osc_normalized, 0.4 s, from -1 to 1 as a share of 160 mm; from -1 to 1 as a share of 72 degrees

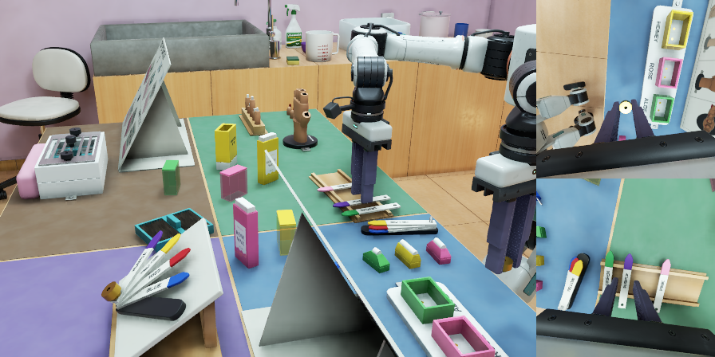R 469 -192 855, 0 0 -100, -16 -99 0, 34. L 506 199 913, 0 0 -100, 100 -1 0, 25. Base. Camera 1124 647 1342, -42 -82 -40, -89 46 -1

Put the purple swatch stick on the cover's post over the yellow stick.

[-0.002, 0.000, -0.039, 0.000, 0.000, 0.000, 0.47, 0.000, 0.000, 0.000, 0.000, 0.000, 0.000, 0.99, 0.000, 0.000, 0.000]
